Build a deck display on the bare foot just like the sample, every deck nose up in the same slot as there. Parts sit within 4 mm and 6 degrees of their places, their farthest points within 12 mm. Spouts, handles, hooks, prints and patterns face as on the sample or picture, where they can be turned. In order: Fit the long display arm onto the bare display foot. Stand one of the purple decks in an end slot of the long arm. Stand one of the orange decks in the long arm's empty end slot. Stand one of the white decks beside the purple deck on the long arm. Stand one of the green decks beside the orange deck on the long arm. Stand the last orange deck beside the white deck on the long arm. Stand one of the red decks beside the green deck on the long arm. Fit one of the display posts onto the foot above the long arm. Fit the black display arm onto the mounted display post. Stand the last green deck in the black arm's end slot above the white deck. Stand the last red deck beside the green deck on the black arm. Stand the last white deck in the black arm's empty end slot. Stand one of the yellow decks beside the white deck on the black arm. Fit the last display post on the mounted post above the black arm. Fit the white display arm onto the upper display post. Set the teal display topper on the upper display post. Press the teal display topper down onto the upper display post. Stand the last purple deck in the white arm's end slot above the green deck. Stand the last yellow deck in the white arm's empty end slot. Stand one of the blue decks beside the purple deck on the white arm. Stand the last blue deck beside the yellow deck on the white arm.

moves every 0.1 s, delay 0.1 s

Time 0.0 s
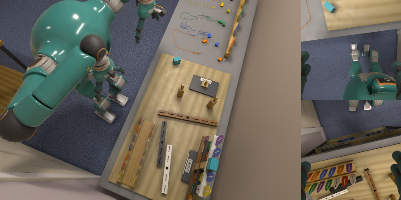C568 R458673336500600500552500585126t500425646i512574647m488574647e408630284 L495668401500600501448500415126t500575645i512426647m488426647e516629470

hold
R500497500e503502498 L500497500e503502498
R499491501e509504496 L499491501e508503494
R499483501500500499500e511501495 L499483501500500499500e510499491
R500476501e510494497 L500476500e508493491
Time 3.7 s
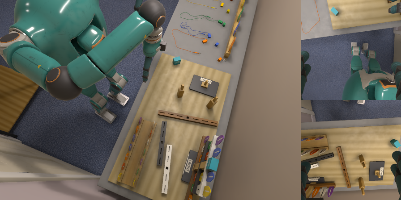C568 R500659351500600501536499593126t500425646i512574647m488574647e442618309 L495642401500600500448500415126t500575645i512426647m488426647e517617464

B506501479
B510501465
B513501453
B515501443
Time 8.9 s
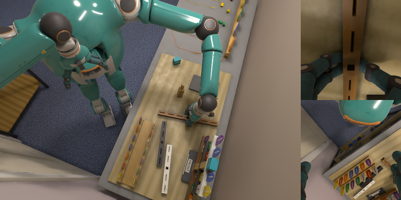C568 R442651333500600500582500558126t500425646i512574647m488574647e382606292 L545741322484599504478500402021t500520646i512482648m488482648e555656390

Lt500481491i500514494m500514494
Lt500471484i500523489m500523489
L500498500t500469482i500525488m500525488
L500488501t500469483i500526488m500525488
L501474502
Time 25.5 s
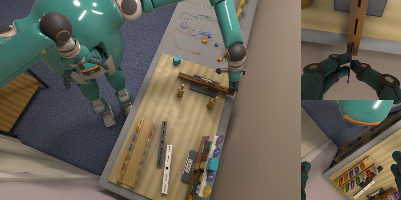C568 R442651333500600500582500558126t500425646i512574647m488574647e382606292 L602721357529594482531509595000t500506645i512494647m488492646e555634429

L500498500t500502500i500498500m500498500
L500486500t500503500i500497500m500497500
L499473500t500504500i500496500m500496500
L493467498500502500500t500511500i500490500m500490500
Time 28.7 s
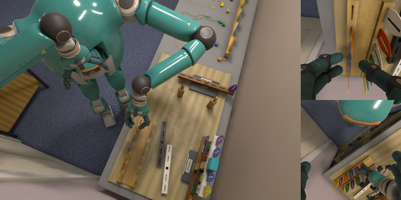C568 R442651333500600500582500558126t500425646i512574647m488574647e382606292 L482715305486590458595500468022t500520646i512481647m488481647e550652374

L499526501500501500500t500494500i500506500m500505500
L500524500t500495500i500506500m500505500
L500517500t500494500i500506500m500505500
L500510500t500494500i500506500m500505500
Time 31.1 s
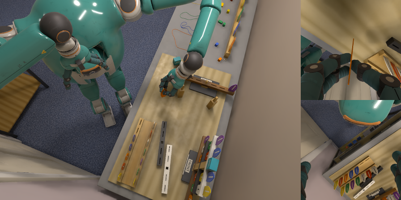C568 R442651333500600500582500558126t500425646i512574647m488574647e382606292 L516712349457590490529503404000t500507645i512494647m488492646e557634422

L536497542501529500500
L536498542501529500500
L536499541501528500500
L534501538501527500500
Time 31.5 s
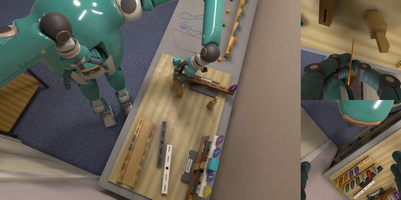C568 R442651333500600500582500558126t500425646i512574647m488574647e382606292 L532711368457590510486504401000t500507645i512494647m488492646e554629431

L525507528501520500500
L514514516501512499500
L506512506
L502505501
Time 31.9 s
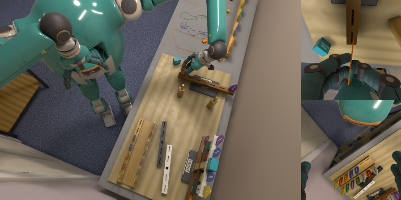C568 R442651333500600500582500558126t500425646i512574647m488574647e382606292 L542715380461590522461505408000t500507645i512494647m488492646e553628433

hold
hold
L499501500501499500500
L499502500502497500500
L499503501502496500500
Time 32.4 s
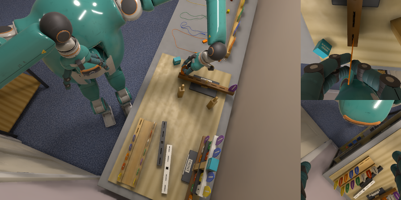C568 R442651333500600500582500558126t500425646i512574647m488574647e382606292 L542716380461589522462506408000t500507645i512494647m488492646e553629433

L499504501
L500505500500499500500
L500506500
L500506500
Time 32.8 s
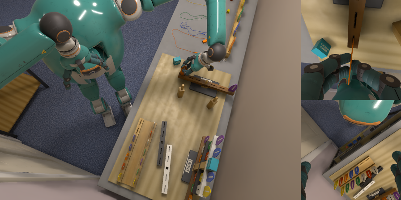C568 R442651333500600500582500558126t500425646i512574647m488574647e382606292 L541717380460589522465508406000t500507645i512494647m488492646e553629432

L500506500
L500506500
L500505500
L500504500
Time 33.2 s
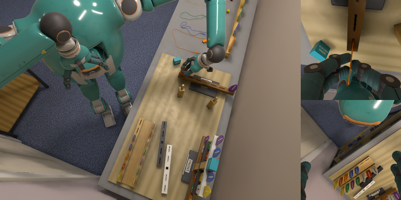C568 R442651333500600500582500558126t500425646i512574647m488574647e382606292 L541720380460589522465508407000t500507645i512494647m488492646e554631432

hold
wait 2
L500501500t500493497i500507497m500506498
Lt500499500i500501500m500501500
L500501500t500501500i500499500m500499500
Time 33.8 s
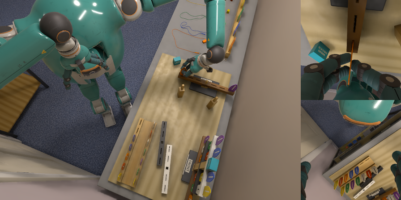C568 R442651333500600500582500558126t500425646i512574647m488574647e382606292 L541721380460589522465508406000t500507645i512494647m488492646e554631431

L500498500t500502500i500497500m500498500
L500486500t500503499i500497499m500496499
L499473499t500506499i500493499m500494499
L497467496499497498500t500512500i500487500m500488500
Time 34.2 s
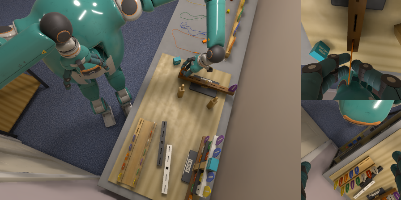C568 R442651333500600500582500558126t500425646i512574647m488574647e382606292 L541719380460589522465508406002t500510646i512491647m488490646e554630432

L493467490498492497500i500489500m500491501
L486477478498484497500i500493500
L479488466498477496500t500503500
L476495459498473496500
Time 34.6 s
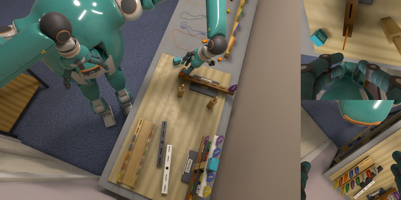C568 R442651333500600500582500558126t500425646i512574647m488574647e382606292 L538706374462591515479507403024t500521646i512480647m488480647e551625435

L475498458499471496500
L474499458499470496500e506507479
L474500457499470496500
L474500457500470496500
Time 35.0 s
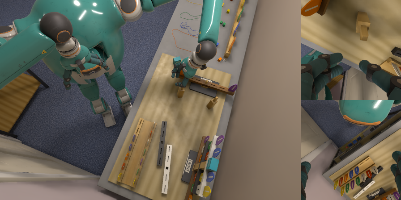C568 R442651333500600500582500558126t500425646i512574647m488574647e382606292 L528705355466594498521505402025t500522645i512479647m488480647e554628429

L474501457500470496500
L474501456501470496500
L473501456501470496500
L473501456502470496500
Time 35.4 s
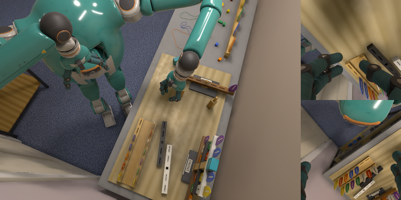C568 R442651333500600500582500558126t500425646i512574647m488574647e382606292 L516705336476596485561503421026t500522645i512479647m488480647e557634413

L474502457502470496500
L476505460503472497500
L479510466503477497500e485508450
L487519478503485498500
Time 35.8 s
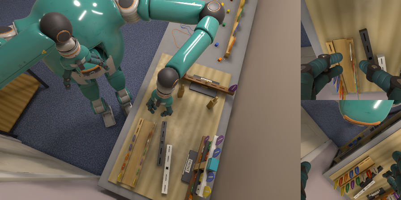C568 R442651333500600500582500558126t500425646i512574647m488574647e382606292 L505706316490598482589501454026t500522645i512479647m488480647e555640388

L495525490502493498500
L499519498
hold
hold
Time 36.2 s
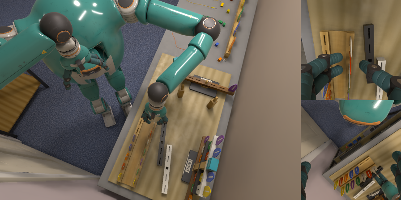C568 R442651333500600500582500558126t500425646i512574647m488574647e382606292 L502715310495599484594499467026t500522645i512479647m488480647e551644377

hold
L500512501500499501500t500496500i500504500m500505500
L499523501t500495500i500505500
L499527501t500495500i500505500m500506500
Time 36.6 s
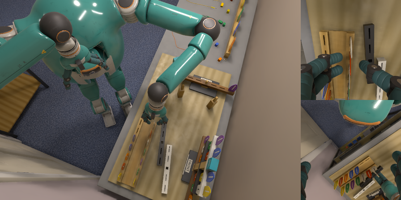C568 R442651333500600500582500558126t500425646i512574647m488574647e382606292 L502717310495598483595500468024t500521645i512479647m488480647e551646378

L500524500t500495500i500505500m500506500
L500517500t500495500i500505500m500506500
L500510500t500495500i500505500m500506500
L500505500t500495500i500505500m500506500
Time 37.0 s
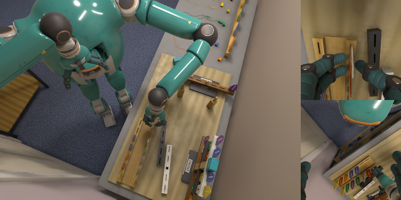C568 R442651333500600500582500558126t500425646i512574647m488574647e382606292 L502727311494598484595500468011t500515645i512486647m488488647e551651377

Lt500495500i500505500m500506500
Lt500495500i500505500m500505500
Lt500495500i500506500
Lt500498499i500502499m500504498
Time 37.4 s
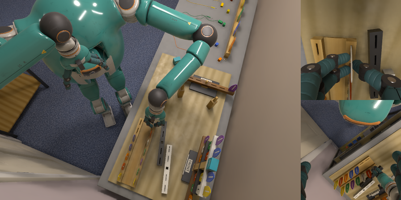C568 R442651333500600500582500558126t500425646i512574647m488574647e382606292 L502728311494598484595500468000t500509646i512491647m488493648e551652377

L500498500t500493496i500505497m500508496
L500490500t500489493i500508495m500511494
L501480501t500487494i500508496
L509476505500496501500m500511495
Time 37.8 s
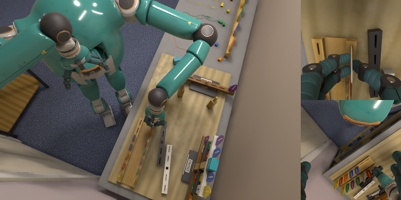C568 R442651333500600500582500558126t500425646i512574647m488574647e382606292 L502726311494598484595500468000t500508645i512493646m488494647e551651377

L520477511500490501500m500510496e509482521
L535484520500483501500i500508497e512481534
L547490527500477501500
L552494530501475502500
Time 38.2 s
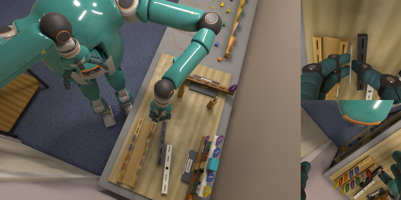C568 R442651333500600500582500558126t500425646i512574647m488574647e382606292 L510717316496598483598501482000t500508645i512493646m488494647e555644387

L554495530501474502500
L554495530500473501500
L553496530500474500500
L553496530500474500500
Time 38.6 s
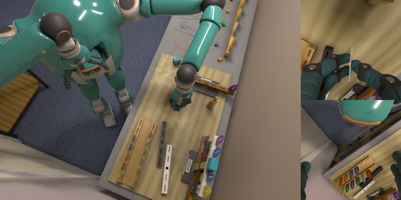C568 R442651333500600500582500558126t500425646i512574647m488574647e382606292 L534714329500598482597504522000t500507645i512493646m488494647e558637408

L554496530500474501500
L554496529500474501500
L554496529499473500500
L554497529499473500500
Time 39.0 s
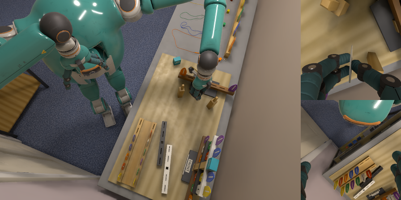C568 R442651333500600500582500558126t500425646i512574647m488574647e382606292 L558713343506598484581505559000t500507645i512493646m488494647e556631424

L554497528499474501500
L553499527500475501500
L548501524500477500500
L533508516499484500500
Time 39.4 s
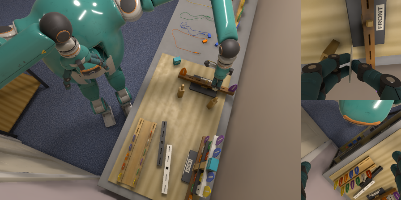C568 R442651333500600500582500558126t500425646i512574647m488574647e382606292 L582712356511598486551506586000t500507645i512493646m488494647e553628431

L518514509499491500500
L507511504
hold
hold
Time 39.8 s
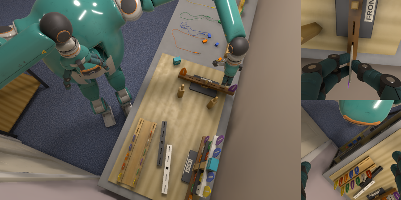C568 R442651333500600500582500558126t500425646i512574647m488574647e382606292 L592716362513598488536507593000t500507645i512493646m488494647e554629431

hold
hold
hold
L500500499500502500500
L501500498501504500500
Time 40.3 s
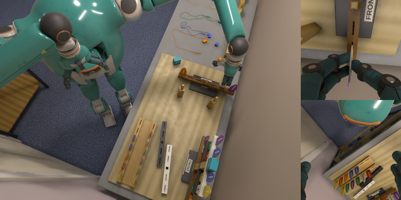C568 R442651333500600500582500558126t500425646i512574647m488574647e382606292 L592716362513598488537507593000t500507645i512493646m488494647e554629431

L501500498501505500500
L501501498501505499500
L501503499
L500505500
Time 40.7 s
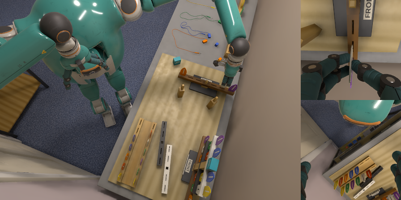C568 R442651333500600500582500558126t500425646i512574647m488574647e382606292 L592716361513598488543505590000t500507645i512493646m488494647e554630431

L500506500
L500506500
L500505500
L500505500
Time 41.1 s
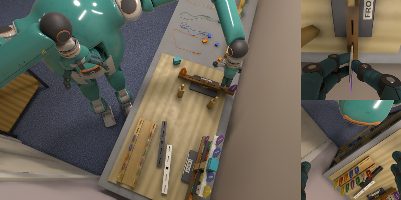C568 R442651333500600500582500558126t500425646i512574647m488574647e382606292 L592718361513598488543505590000t500507645i512493646m488494647e554631430

L500506500
L500506500
hold
hold
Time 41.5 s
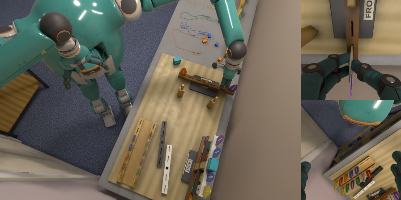C568 R442651333500600500582500558126t500425646i512574647m488574647e382606292 L592721361513598488543505590000t500507645i512493646m488494647e555632429

hold
L500501500t500494497i500504498m500506497
Lt500501500i500501500m500501500
L500501500t500502500i500498500m500498500
L500498500t500502500i500497500m500497500
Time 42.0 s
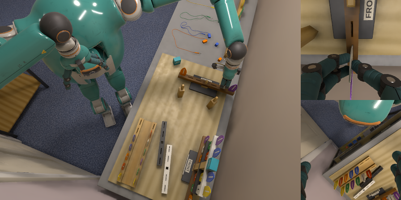C568 R442651333500600500582500558126t500425646i512574647m488574647e382606292 L592721361513598488543505590000t500509645i512492646m488494647e555632429

L499486500t500503500i500496500m500496500
L499473499t500507500i500492500m500491500
L495468496500502499500t500511500i500489500m500487500
L487470491500505499500
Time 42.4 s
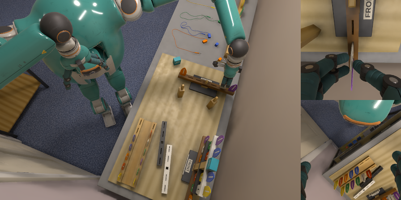C568 R442651333500600500582500558126t500425646i512574647m488574647e382606292 L592715360513598488543505590007t500513645i512488646m488489647e554630431

L473479480500511498500
L460489468500517498500
L452496462500520498500t500501500e504503483
L450497461499520498500
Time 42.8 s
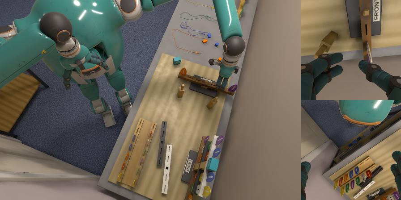C568 R442651333500600500582500558126t500425646i512574647m488574647e382606292 L581706352514598486557504582025t500521645i512479646m488479647e554628430

L449498460498520498500
L450499461499521498500
L450500461499521499500
L450500460498521499500
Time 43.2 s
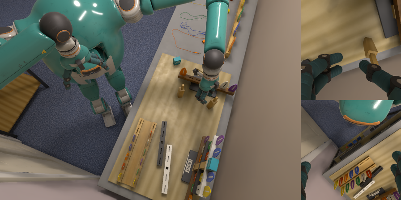C568 R442651333500600500582500558126t500425646i512574647m488574647e383606292 L559705334512597480580503560026t500522645i512479647m488479647e557632419

L450501460498521499500
L450500461498520499500e497510456
L450500461498520499500e494508455
L450500461498520499500e490510453
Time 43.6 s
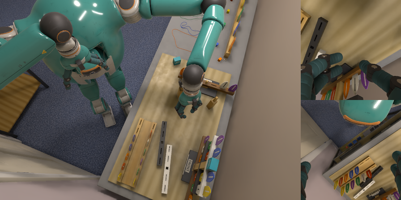C568 R442651333500600500582500558126t500425646i512574647m488574647e382606292 L536705315506597475595502531026t500522645i512479647m488479647e557637401

L450503461498521499500e487512453
L451501460498521500500e484510454
L450503461498520500500e480510454
L451502461497520500500
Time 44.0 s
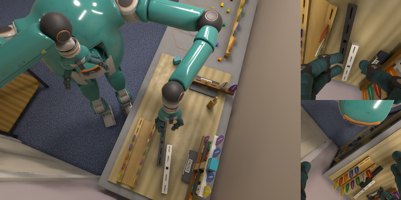C568 R442651333500600500582500558126t500425646i512574647m488574647e382606292 L514705297499596471600501500026t500522645i512479647m488479647e552642379

L454504463497519500500
L459510468497517500500
L474519479497511500500
L490525491
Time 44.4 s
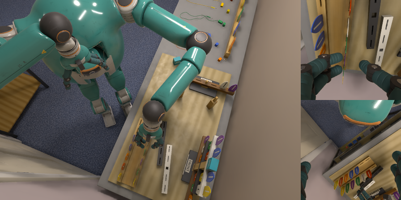C568 R442651333500600500582500558126t500425646i512574647m488574647e382606292 L494708281490595469596501471026t500522645i512479647m488479647e541647361

L498518498499501500500
hold
hold
hold
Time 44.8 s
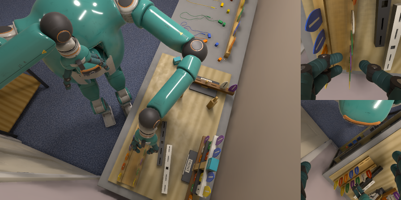C568 R442651333500600500582500558126t500425646i512574647m488574647e382606292 L491715278489594468595500467026t500522645i512479647m488479647e539651359

L500512501t500496500i500504500m500505499
L500524501t500495500i500505500m500506499
L500528501500500501500t500495500m500506500
L500524500t500495500i500505500m500505500
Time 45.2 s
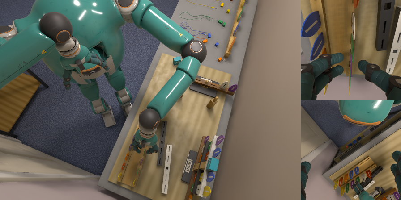C568 R442651333500600500582500558126t500425646i512574647m488574647e382606292 L491720279489594468595500467020t500519645i512482647m488482646e539654359

L500517500499500500500t500495500i500505500m500505500
L500511500t500495500i500505500m500505500
Lt500495500i500505500m500505500
L500502500t500495500i500505500m500505500
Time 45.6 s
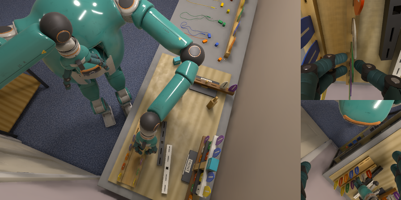C568 R442651333500600500582500558126t500425646i512574647m488574647e382606292 L491728279488594467595500467008t500513645i512487647m488488647e539658359

Lt500495500i500505500m500505500
Lt500495500i500505500m500505500
Lt500499500i500501500m500501500
L500498500t500495497i500504498m500504498
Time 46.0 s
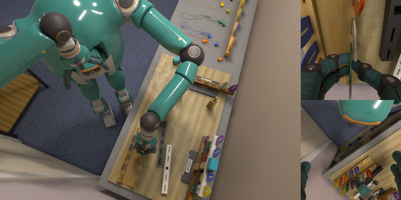C568 R442651333500600500582500558126t500425646i512574647m488574647e382606292 L491728279488594467595500467000t500508646i512492647m488492647e539659359

L500490500t500490495i500507496m500507496
L502479500500501500500t500487493i500509495m500510495e503485501
L511470500500506500500t500488494m500509496
L522467503501512501500i500509496m500509496
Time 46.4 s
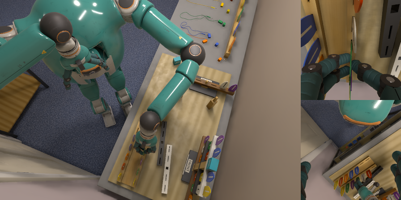C568 R442651333500600500582500558126t500425646i512574647m488574647e382606292 L491724279488594467594500467000t500507645i512493646m488493646e539656359

L534473517501519501500
L543481531500524501500
L544489542500526501500
L541493547501526501500
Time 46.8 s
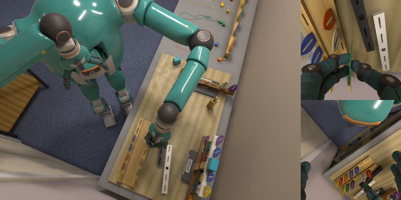C568 R442651333500600500582500558126t500425646i512574647m488574647e382606292 L505712286479594472582501443000t500507645i512493646m488493646e548649371

L539495549501526500500
L539496550501525500500
L538497551501524500500
L537498551501524500500
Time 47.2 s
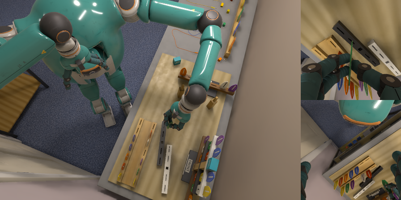C568 R442651333500600500582500558126t500425646i512574647m488574647e382606292 L522709308470594483555503417000t500507645i512493646m488493646e556646391

L536499551501525500500
L534499551501525500500
L532499553501524500500
L530500555501524500500
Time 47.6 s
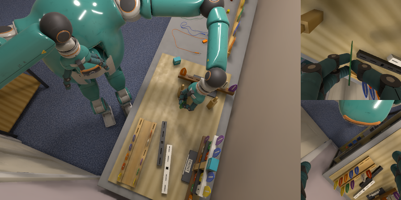C568 R442651333500600500582500558126t500425646i512574647m488574647e382606292 L538709332466594496522504402000t500507645i512493646m488493646e558642408

L526502557501525500500
L522504558501525500500
L516506558501523500500
L510508555501521500500
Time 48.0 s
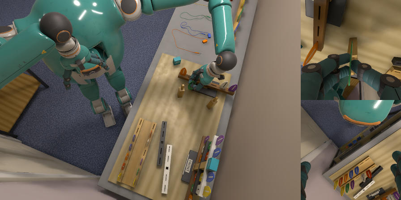C568 R442651333500600500582500558126t500425646i512574647m488574647e382606292 L549709358466594509485505401000t500507645i512493646m488493646e556635424

L506513539501516499500
L503517521501509499500
L501512509
hold
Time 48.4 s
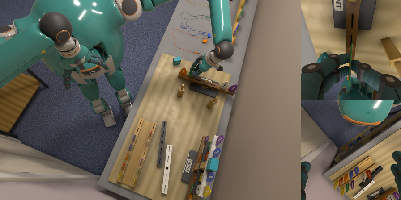C568 R442651333500600500582500557126t500425646i512574647m488574647e382606292 L552715376470594518462506407000t500507645i512493646m488493646e554630432

L500500500500500500500
hold
hold
L501501498500501501500
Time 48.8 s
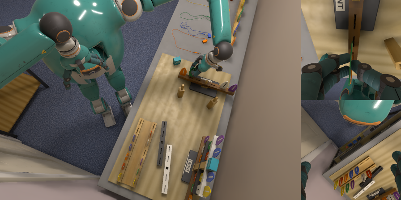C568 R442651333500600500582500558126t500425646i512574647m488574647e382606292 L552716376470594518462506408000t500507645i512493646m488493646e554630432

L501503497499501501500
L500504498499501501500
L500505500
L500505500
